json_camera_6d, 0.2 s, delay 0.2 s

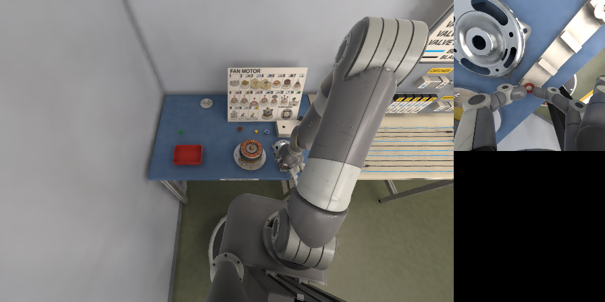R 295 78 922, 0 47 88, 59 71 -38, 10, tips 0 -18 158, 30 125 157, 0 16 160, -30 124 157. Base. Camera 873, 0 -47 -88
{"arm": {"position": [0.295, 0.078, 0.922], "rotation": [0.810, -0.517, 0.278, 0.587, 0.714, -0.383], "gripper": 0.010, "thumb": [0.000, -0.018, 0.158], "index": [0.030, 0.125, 0.157], "middle": [0.000, 0.016, 0.160], "ring": [-0.030, 0.124, 0.157]}, "base": [0.000, 0.000, 0.000]}

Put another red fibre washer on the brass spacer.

{"arm": {"position": [0.293, 0.077, 0.916], "rotation": [0.809, -0.517, 0.278, 0.587, 0.713, -0.382], "gripper": 0.024, "thumb": [0.000, -0.025, 0.158], "index": [0.030, 0.124, 0.157], "middle": [0.000, 0.022, 0.160], "ring": [-0.030, 0.124, 0.157]}, "base": [0.000, 0.000, 0.000]}
